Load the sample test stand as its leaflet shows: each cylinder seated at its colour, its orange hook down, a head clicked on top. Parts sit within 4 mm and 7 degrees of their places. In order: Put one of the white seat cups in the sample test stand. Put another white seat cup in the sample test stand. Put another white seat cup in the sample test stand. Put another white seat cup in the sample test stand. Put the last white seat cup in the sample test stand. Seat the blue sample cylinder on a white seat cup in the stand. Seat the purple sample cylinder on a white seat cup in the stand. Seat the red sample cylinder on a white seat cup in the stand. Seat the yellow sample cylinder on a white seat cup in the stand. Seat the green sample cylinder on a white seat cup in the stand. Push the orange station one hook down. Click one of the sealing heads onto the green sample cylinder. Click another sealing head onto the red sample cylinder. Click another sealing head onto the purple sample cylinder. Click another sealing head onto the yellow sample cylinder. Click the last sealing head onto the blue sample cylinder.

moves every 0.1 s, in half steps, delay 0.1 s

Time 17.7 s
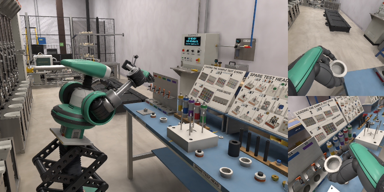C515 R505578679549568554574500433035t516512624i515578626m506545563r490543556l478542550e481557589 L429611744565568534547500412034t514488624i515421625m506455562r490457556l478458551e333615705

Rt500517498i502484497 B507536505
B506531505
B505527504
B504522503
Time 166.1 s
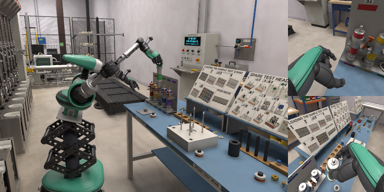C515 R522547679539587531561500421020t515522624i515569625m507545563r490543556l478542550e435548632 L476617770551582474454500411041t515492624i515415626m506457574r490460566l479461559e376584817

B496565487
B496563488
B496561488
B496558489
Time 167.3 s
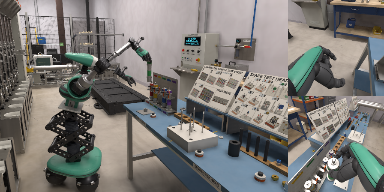C515 R505547724542587527554500416020t516522624i515569625m507545563r490543556l478542550e414548683 L466617818549582470447500415041t515492624i515415626m506457574r490460566l479461559e371584873

B499520496
B499515497
B499510498
hold
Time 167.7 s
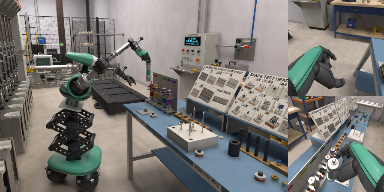C515 R503547729542587527554500416020t516522624i515569625m507545563r490543556l478542550e412548689 L466617823548582469446500416041t515492624i515415626m506457574r490460566l479461559e371584879

Rt501519495
hold
hold
hold
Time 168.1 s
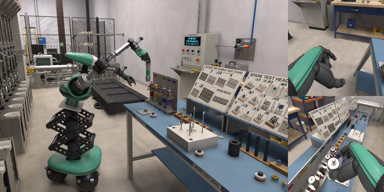C515 R503547728542587527554500416020t514522624i515569625m507545563r490543556l478542550e412548689 L466617823548582469446500416041t515492624i515415626m506457574r490460566l479461559e370584879

hold
hold
hold
R473500495
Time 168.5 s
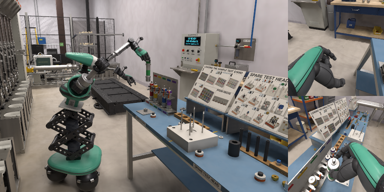C515 R503547728542587527554500416020t514522624i515569625m507545563r490543556l478542550e412548689 L466617823548582469446500416041t515492624i515415626m506457574r490460566l479461559e370584879

R451508489
R449534480500498500500
R467566471
R498596472501498502500
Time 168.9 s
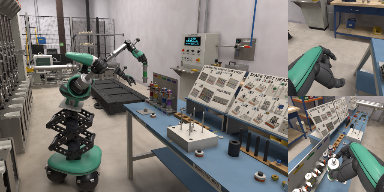C515 R495554725542586527554500416020t514522624i515569626m507545563r490543556l478542550e410551676 L465617823549582469446500416041t515492624i515415626m506457574r490460566l479461559e370584879

R523606478501498502500
R538608487t504519496
R539606493500498500500
R540604495500498500500
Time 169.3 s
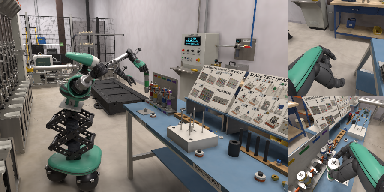C515 R502579722542587528555500417020t516522624i515569625m507545563r490543556l478542550e413560669 L466617823548582469446500416041t515492624i515415626m506457574r490460566l479461559e370584879

R537598494500498500500e515534489
R531580495500498500500e510524493
R521556497
R511526499
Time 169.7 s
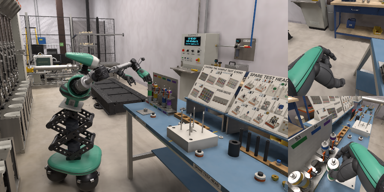C515 R508593721541587528556500417020t516522624i515569625m507545563r490543556l478542550e415565667 L466617823548582469446500416041t515492624i515415626m506457574r490460566l479461559e370584879

R502508499
hold
R497496499
hold
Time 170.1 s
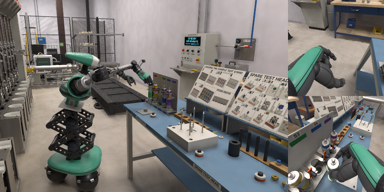C515 R508595721541587528556500417020t516522624i515569625m507545563r490543556l478542550e416566667 L465617823548582469446500416041t515492624i515415626m506457574r490460566l479461559e370584879

hold
hold
R498496501
hold
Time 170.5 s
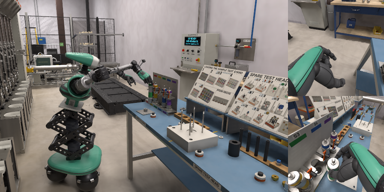C515 R508595721541587528556500417020t516522624i515569625m507545563r490543556l478542550e416566667 L466617823548582469446500416041t515492624i515415626m506457574r490460566l479461559e370584879

R500496500
hold
R498496501
hold
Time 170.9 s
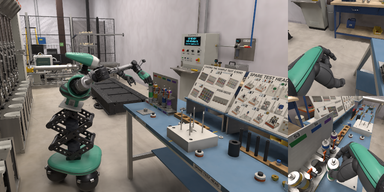C515 R509595721541587528556500417020t516522624i515569625m507545563r490543556l478542550e416566668 L466617823548582469446500416041t515492624i515415626m506457574r490460566l479461559e370584879

R507496506t501519495
R526496512501500497500
R545498521502500495500
R558498526502500495500
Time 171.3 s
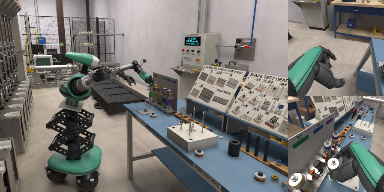C515 R515595724543586529556500417020t514522624i515569626m507545563r490543556l478542550e418566672 L465617823548582469446500416041t515492624i515415626m506457574r490460566l479461559e370584879

R562496529502500495500
R562494529502500495500
R551498525502500495500
R540502519
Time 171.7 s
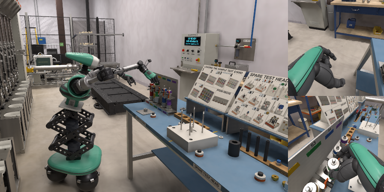C515 R526595729544585530556500417020t514522624i515569626m507545563r490543556l478542550e424568683 L466617823548582469446500416041t515492624i515415626m506457574r490460566l479461559e371584879

R525508511
R511514506
R501520502t503518496
R498524501501500497500
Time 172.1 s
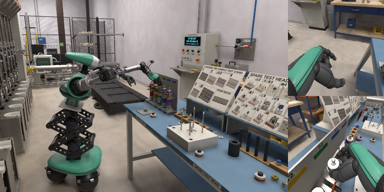C515 R529598731545584530556499417020t514522624i515569626m507545563r490543556l478542550e425570686 L466617823548582469446500416041t515492624i515415626m506457574r490460566l479461559e371584879

R497528499
R495530498
R495524498
hold
